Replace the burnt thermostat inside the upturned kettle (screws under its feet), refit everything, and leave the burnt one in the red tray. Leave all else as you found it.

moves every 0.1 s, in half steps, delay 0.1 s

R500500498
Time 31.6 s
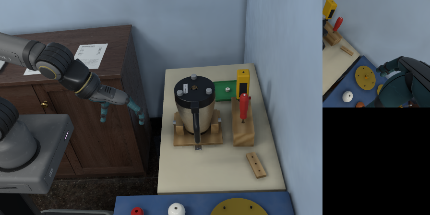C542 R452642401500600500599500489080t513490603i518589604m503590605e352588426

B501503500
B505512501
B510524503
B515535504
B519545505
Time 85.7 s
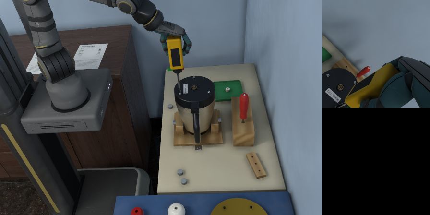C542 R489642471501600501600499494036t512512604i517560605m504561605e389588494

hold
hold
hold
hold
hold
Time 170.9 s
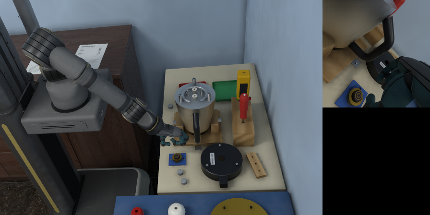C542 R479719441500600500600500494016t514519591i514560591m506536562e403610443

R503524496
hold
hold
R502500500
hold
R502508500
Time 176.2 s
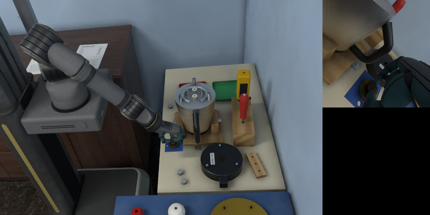C542 R478713443501600500600499495009t515523591i515552592m506538553e402608444

R483378527
R487378528
R496380534
R509386540
R528398550
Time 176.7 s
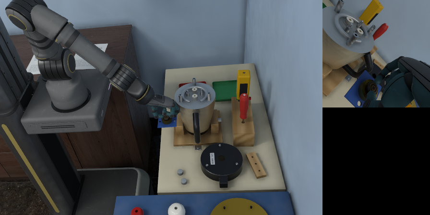C542 R476688449501600500600499494009t515523591i515552592m506538553e392593464

R546410559502498502500
R567428567
R581444571
R590464577500498500500
R590484577
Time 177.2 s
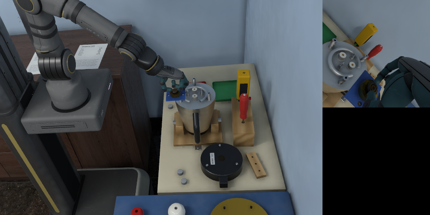C542 R486672461500600500600500495009t515523591i515552592m506538553e394589480

R580516575
R563542570
R541556556
R524554539
R511538520
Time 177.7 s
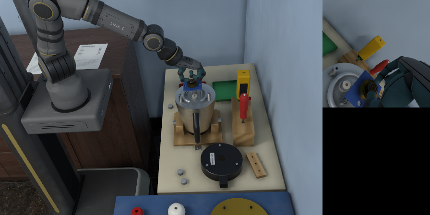C542 R500678475500600500600500496009t515523591i515552592m506538553e406593474

hold
hold
hold
hold
R500502500
R500506498500498500500
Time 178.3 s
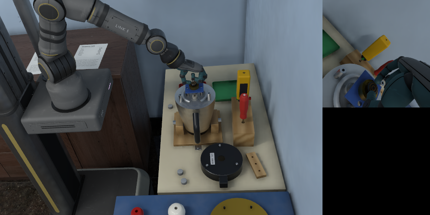C542 R501681476500600500600500496009t515523591i515552592m506538553e407593474

R500512498
R500514498
R500516500
R500514500
R500514500
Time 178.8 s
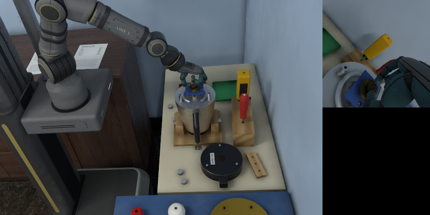C542 R501683476500600500600500497009t515523591i515552592m506538553e408594473

R500512498
R502510498
R502508500
hold
hold
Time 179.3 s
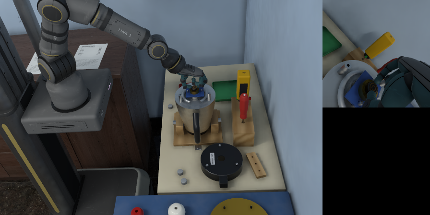C542 R501685476500600500600500497009t515524591i515553592m506538553e410594473

hold
Rt501507497i501492496
Rt500503499i500497499
Rt500499500i500501500
R500502498t500498500
Rt500497500i500503500
Rt500497500i500503500
Rt499495500i499507500m500500501
Rt499498500m500499505
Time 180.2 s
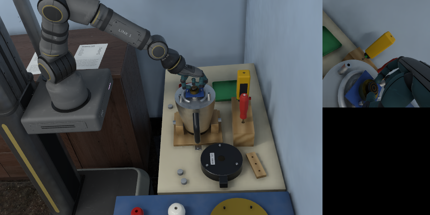C542 R501686476500600500600500497013t514521591i515555592m506538553e410594473

Rt500499500m500498506
Ri499501500m500499506
Ri500500499m500500505
R500494500
R500486500
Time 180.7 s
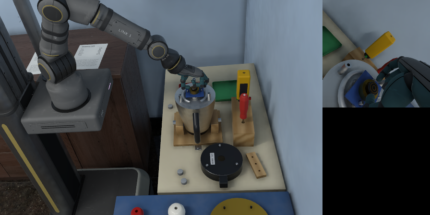C542 R501686476500600500600500497017t514518591i514560592m506536560e410594473

R500478500
R501474494
R507474475
R513476448
R523486417500498500500
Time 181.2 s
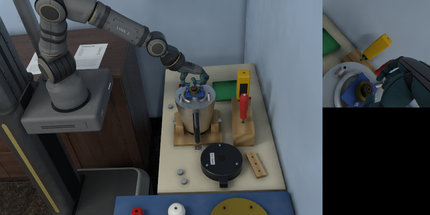C542 R501682475500600500600500497017t514518591i514560591m506536562e408594473

R529498393500496500500
R533520380500490500500
R532540376500488500500
R531560380500484500500
R530572386500484498500
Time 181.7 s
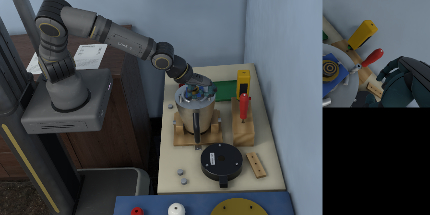C542 R506683455500600500600500501017t514518591i514560591m506536562e411600459

R530580389500484498500
R527582391500484498500
R527584391500484500500
R527584391500484500500
R526580399498486500500
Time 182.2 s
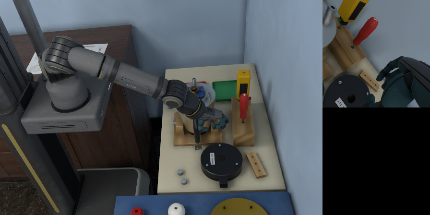C542 R512698433500600500599500512017t514518591i514560591m506536562e416619441

R524572409498488500500
R519562428498490500500
R514548446
R508532469500496500500
hold
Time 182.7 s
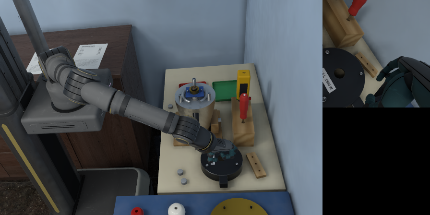C542 R516712416500600500598500521017t514518591i514560591m506536562e422641435

hold
hold
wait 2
Rt500499503i499503505m499500504
Rt500491510i500512512m499504519
Rt500480513i502522513m498523537
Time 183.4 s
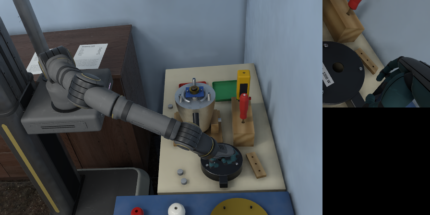C542 R516714414500600500598500521018t514518592i514561593m505536563e423644435

Rt501476509i503521507m498544537
Rt499481502i504515500m498547522
Rm501530505
Rm501515500
hold
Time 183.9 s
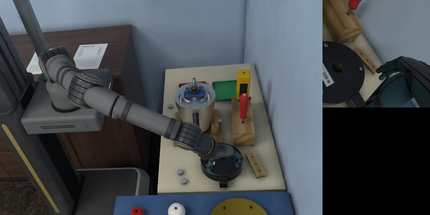C542 R516714414500600500598500521080t514492604i517588604m503584606e423643435

Rt499499500m500503500
hold
hold
hold
R500500500i500498501m500499500
R499508496500510500500t500506501i500489501m500494500
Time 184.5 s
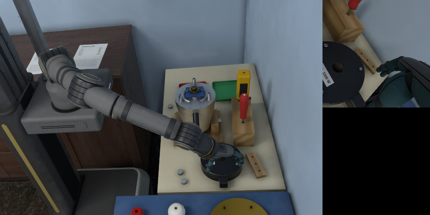C542 R516714414500600500598500521080t512489603i518589604m503590605e423643435

R499518494500520500500t500511501i500484501m500488500
R498530489500530500500t500512501i500487500m500488500
R498538487498536500500t500511500i500496500m500489500
R498540489498536500500t500504500i500498500m500495500
R499540492500530500500t500502500i500499500m500499500
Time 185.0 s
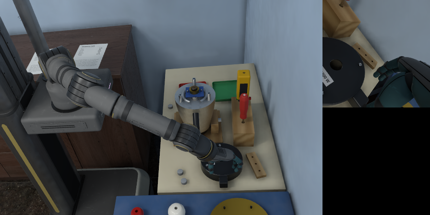C542 R516718412500600500600500508059t512503605i518574605m504576605e423642435

R499544494500520500500t500504500i500495500m500499500e506516501
R499550496t500502500i500499500m500498500
R498552498t500504500i500497500
R500548500t500501500i500501500
R500534500
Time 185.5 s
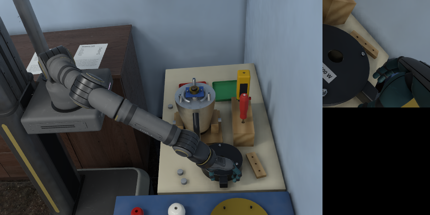C542 R516727411500600500600500494052t513507605i517571605m504573605e425645436

R500518500t500499500
hold
hold
hold
Rt500505500i500495500m500495500
hold
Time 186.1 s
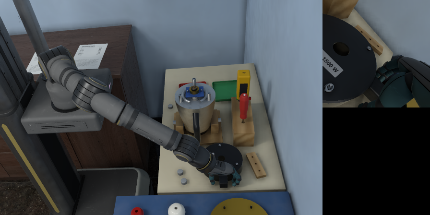C542 R516731411500600500600500494052t513507605i517571605m504572605e425648436

Ri500495500m500495500
Rt500504500i500495500m500495500
Rt500504500i500495500m500495500
Rt500504500i500495500m500495500
Rt500504500i500495500m500495500
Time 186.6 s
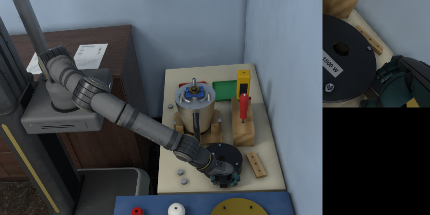C542 R516731411500600500600500494038t513513605i517564605m504564605e425648436

Rt500504500i500495500m500495500
Rt500504500i500495500m500495500
Rt500505500i500495500m500495500
Rt500505500i500495500m500495500
Rt500502500i500499500m500495500
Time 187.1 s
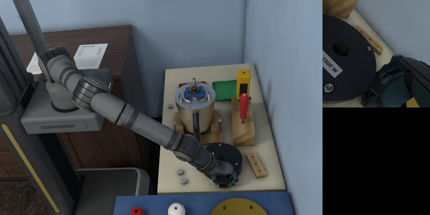C542 R516731411500600500600500494025t513519605i517556605m504557605e425648436

Rt500504499i500497499m500499499
Rt501513497i500492498m500497498
Rt502520494i500488496m500495497
Rt502521493i500487495m500493497
Rt502521493i499486495
Rm500493498
R500498500504500499500
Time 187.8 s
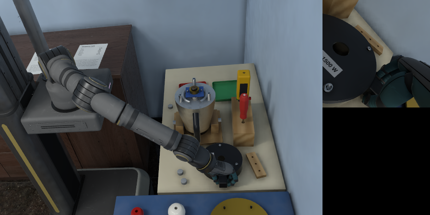C542 R516731411500600500600500494020t513521604i518554605m504555605e425648436

R500496498510500500500
R500492498516500499500
R501488496518500499500
R500484498516500499500
R500480500
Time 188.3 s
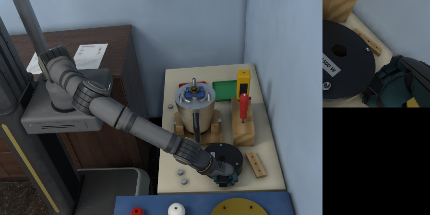C542 R516730411500600508600500494020t513521604i517555605m503555605e424651435

R500476500
R500474500
R500476500
hold
hold
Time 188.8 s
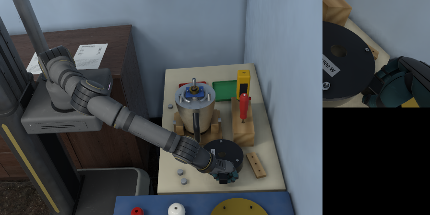C542 R516726411501599511600500494020t513522604i517555605m503555605e424650435

R500496500t501520494
hold
hold
R500472500
R500444500
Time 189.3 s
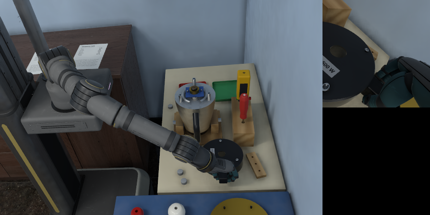C542 R516725411501599511600500494020t513521604i517554605m503555605e424649435

R500414500
R500398502
R500390500
R498386500
R498384502
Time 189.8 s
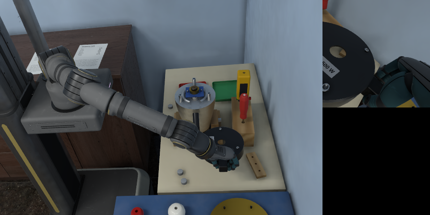C542 R516708411501599511600500494020t513521604i517554605m503555605e421639435

R499384504
R496384511
R492388521
R485396540
R478410557
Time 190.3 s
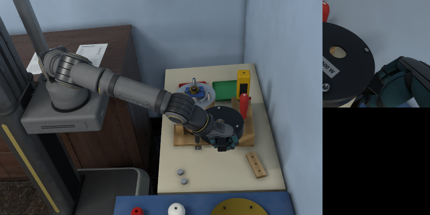C542 R515686413501599511600500494020t513521604i517554605m503555605e419627438

R472430578500498500500e453424526
R466448591e448426529
R462468601
R459480604500498500500
R458490608500498500500
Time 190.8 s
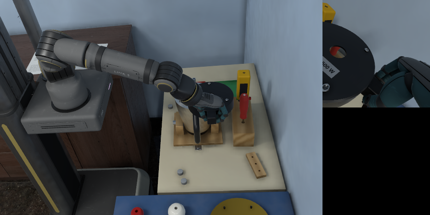C542 R509673429501599510600499495020t513521604i517554605m503555605e410612443

R458492608500498500500
R459496606498498500500
R461502603
R468524580
R478546555500498500500
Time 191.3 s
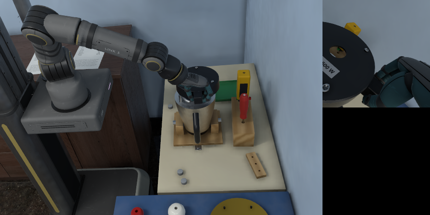C542 R501672450502600509600499496020t513521604i517554605m503555605e402600454

R489556527
R496552511
R500534502
R500518500
hold
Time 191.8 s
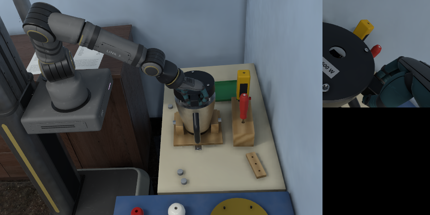C542 R499682455502600509600499497020t513521604i517554605m503555605e403599456

hold
hold
R502506500500502502500
R502514500
R502514500
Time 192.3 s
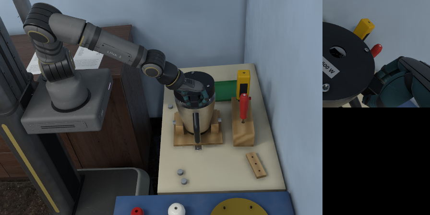C542 R499683455501600509600499496020t513521604i517554605m503555605e404599456

hold
hold
R500500500500502500500
hold
hold
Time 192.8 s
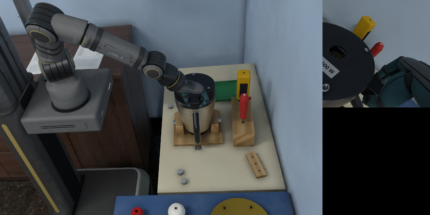C542 R500684455501600509600499496020t513521604i517554605m503555605e405600456

R500498500500500500500
hold
R500500500
R502502500
R502504500498500500500
hold
R500502500
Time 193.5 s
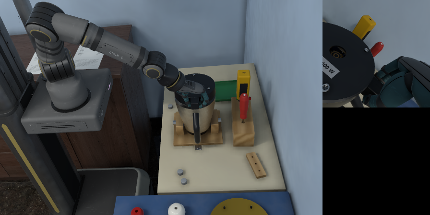C542 R500685456501600508600499495020t513521604i517554605m503555605e405599456

R500502500498500502500
hold
R500502500498500502500
R500502500498500500500
R500502500496500499500
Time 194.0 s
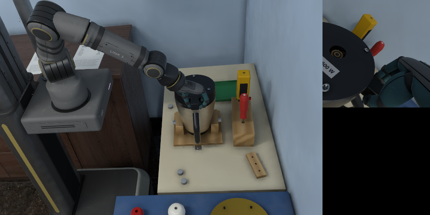C542 R500685456500600506600500495020t513521604i517554605m503555605e406599457

hold
hold
hold
Rt500521494
R500500500504500501500
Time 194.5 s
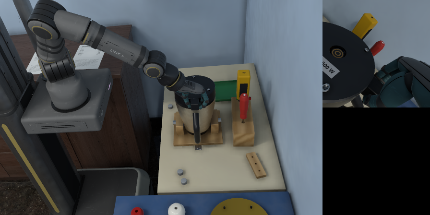C542 R500685456501600505600499495020t513521604i517554605m503555605e406599459

R500500498508500499500
R500500498510500500500
R500500498510500500500
R502498498508500499500
R502498498506500499500
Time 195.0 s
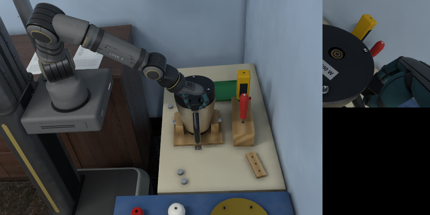C542 R499686456501600509600500495020t512521605i517554605m503555605e405600456

hold
R500500500
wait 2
Rt502521493
hold
R502498500502500502500
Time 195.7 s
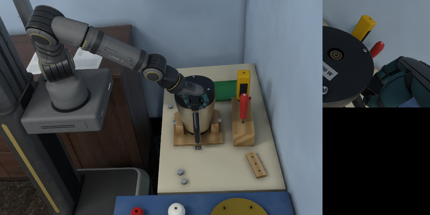C542 R500686456501599511600499495020t512521605i517554605m503555605e405601454

R502498498501500504500
R502498498501502504500
R502500498501502504500
R502502500503500505500
R502502500503500505500
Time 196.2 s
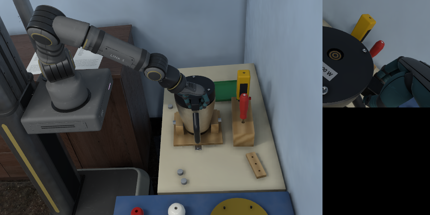C542 R500686455499599512600502494020t512521604i517554605m503555605e406601455

R500504500503500505500
R500502500504500503500
R500502500504502503500
R500500500
R500502500502502498500
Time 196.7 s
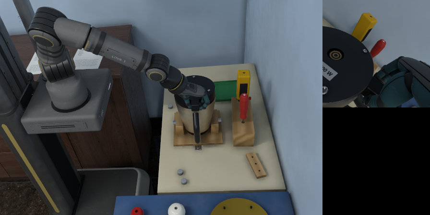C542 R500686456497599514600504494020t512521604i517554605m503555605e406602454

Rt503521494
R500502500503500496500
R500502500503500494500
R500502500
R500502500503500494500
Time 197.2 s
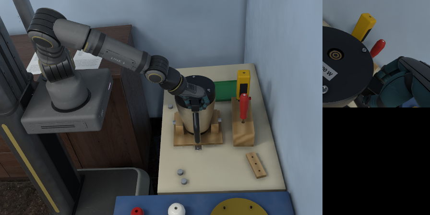C542 R500687456499599515600502494020t512521605i517554605m503555605e406602453

hold
hold
R500500500
hold
hold
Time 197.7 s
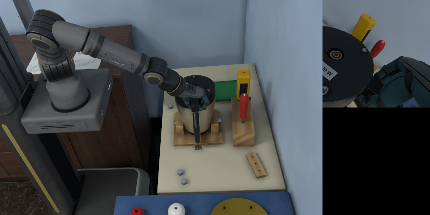C542 R500687456501599516600500494020t512521605i517554605m503555605e405602452

hold
hold
R500498500
R500496500500500498500
R500496500498500498500
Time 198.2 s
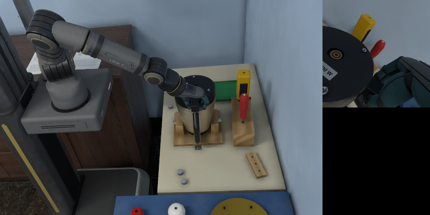C542 R500687456501599516600500494020t512521605i517554605m503555605e405602452

R500496500499500496500
hold
R500496500498500498500
R500496500498500498500
R500496500498500498500
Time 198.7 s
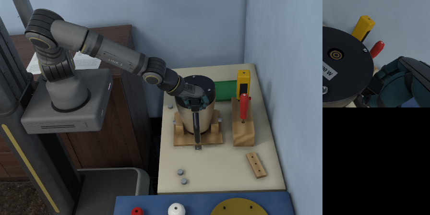C542 R500686456503599515600498494020t512521605i517554605m503555605e405602452

R500498500498500498500
hold
hold
Rt504521493
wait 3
R498500500502498500500
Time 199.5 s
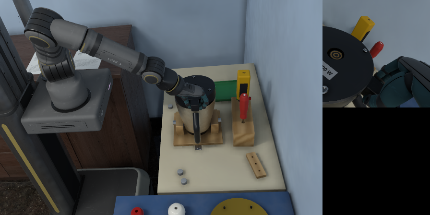C542 R500686456504599514600497494020t513521605i517554605m503555605e404601453

hold
R498500500504500503500
R500502500504500503500
R500502500503500505500
R502502500503500505500
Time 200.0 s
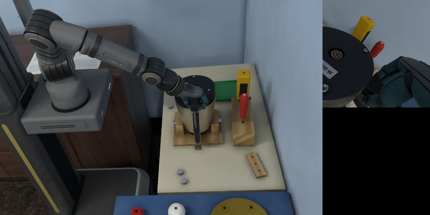C542 R499687456503599515600498495020t513521605i517554605m503555605e404602452

R502502500
hold
hold
R500500500502500500500
hold
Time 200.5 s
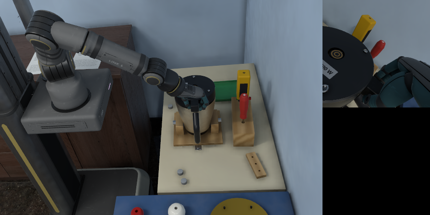C542 R499687456501599516600500495020t513521605i517554605m503555605e405602452

hold
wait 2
R502500498502498500500
R504502499504496499500t502521493
hold
R502504498504496499500
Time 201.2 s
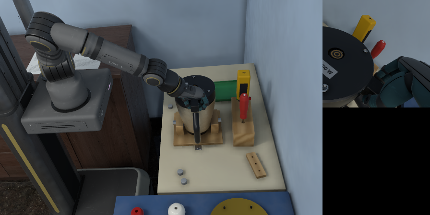C542 R499687456501598518600500496020t513521605i517554605m503555605e405603450

hold
hold
hold
hold
R500500500
R500502500
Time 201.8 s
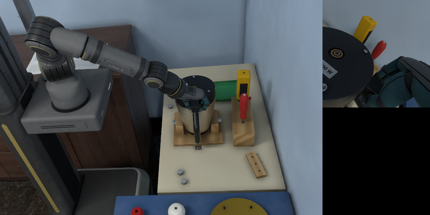C542 R500688455501598519600500497020t513521604i517554605m503555605e404605448

R500504500
R500506500502500500500
hold
hold
hold
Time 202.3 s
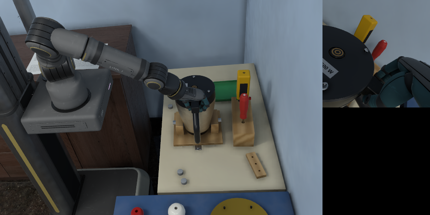C542 R500689456501598520600500497020t513521604i517554605m503555605e405605448

hold
R500500500t500511497i500493498m500497499
Rt501500500i500499500m500499500
Rt500499500i500501500m500501500
Rt500499500i500502500m500502500
Rt500499500i500502500m500503500
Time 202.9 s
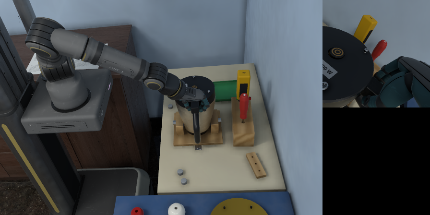C542 R500689456501598520600500497024t513519605i517556605m503555605e405605448

Rt500498500i500503500m500503500
Rt500493500i500508500m500508500
Rt500489500i500513500m500513500
Rt500490500i500512500m500512500
hold
